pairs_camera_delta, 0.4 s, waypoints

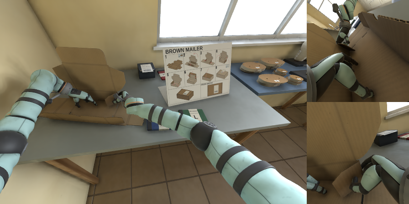R -216 -21 612, -87 20 45, 22 -67 71, 9, tips 14 23 90, 15 54 92, 5 36 63. L -362 17 605, 0 65 76, -99 13 -11, 54, tips 14 9 102, 13 -80 105, 5 -37 62. Base. Head -3 30. Camera 455, 1 -71 -70

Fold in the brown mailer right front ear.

R: position x=-4 y=+4 z=-1 rotation rx=-0.7 ry=-1.2 rz=-1.3 grip=+8 thumb thumb_x=+0 thumb_y=-5 thumb_z=+1 index index_x=-1 index_y=+6 index_z=-2 middle middle_x=+1 middle_y=+1 middle_z=+2 | L: position x=-1 y=+14 z=+11 rotation rx=-1.2 ry=+0.1 rz=+0.1 grip=-15 thumb thumb_x=+3 thumb_y=-3 thumb_z=+0 index index_x=+3 index_y=+4 index_z=+1 middle middle_x=+0 middle_y=+1 middle_z=+1 | base forward=+0 left=+0 turn_left=+0.0 | head pan=-0.2 tilt=+0.0
